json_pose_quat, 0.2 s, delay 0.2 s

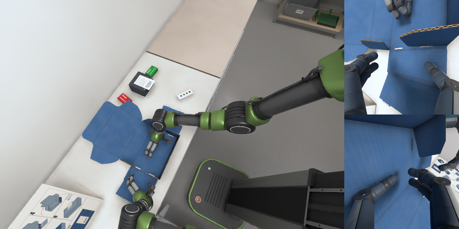R 535 38 29, 4 81 -58, -1 58 81, 21, tips 0 -17 144, 12 21 146, -12 21 146. L 509 181 54, 56 -49 -67, -77 -2 -64, 92, tips 0 55 145, 12 -54 147, -12 -54 146. Base. Camera 323 132 903, 21 -37 -91, -90 -43 -4
{"right": {"position": [0.535, 0.038, 0.029], "rotation": [0.021, 0.003, 0.890, 0.456], "gripper": 0.021, "thumb": [0.000, -0.017, 0.144], "index": [0.012, 0.021, 0.146], "middle": [-0.012, 0.021, 0.146]}, "left": {"position": [0.509, 0.181, 0.054], "rotation": [0.064, -0.587, 0.699, -0.403], "gripper": 0.092, "thumb": [0.000, 0.055, 0.145], "index": [0.012, -0.054, 0.147], "middle": [-0.012, -0.054, 0.146]}, "base": [0.000, 0.000, 0.000]}

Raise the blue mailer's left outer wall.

{"right": {"position": [0.505, 0.026, 0.021], "rotation": [0.010, 0.000, 0.885, 0.466], "gripper": 0.040, "thumb": [0.000, -0.036, 0.147], "middle": [-0.012, 0.020, 0.146]}, "left": {"position": [0.480, 0.169, 0.046], "rotation": [0.070, -0.594, 0.692, -0.404], "gripper": 0.111, "thumb": [0.000, 0.074, 0.141], "index": [0.012, -0.054, 0.146]}}
